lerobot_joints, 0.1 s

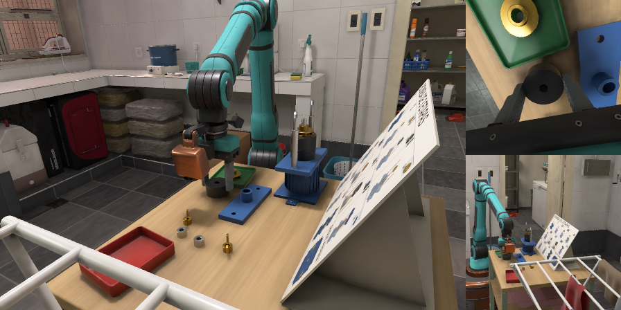R joints 6 4 109 0 67 12, 665 -67 832, 0 0 -100, 31 95 0, 57. Camera 1333 107 1170, -91 -18 -36, -18 98 -5
{"j1.pos": 6.4, "j2.pos": 3.6, "j3.pos": 109.4, "j4.pos": 0.2, "j5.pos": 66.8, "j6.pos": 11.9, "grip.pos": 52}

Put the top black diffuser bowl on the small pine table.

{"j1.pos": 6.3, "j2.pos": 3.6, "j3.pos": 109.8, "j4.pos": 0.1, "j5.pos": 66.1, "j6.pos": 12.0, "grip.pos": 43}
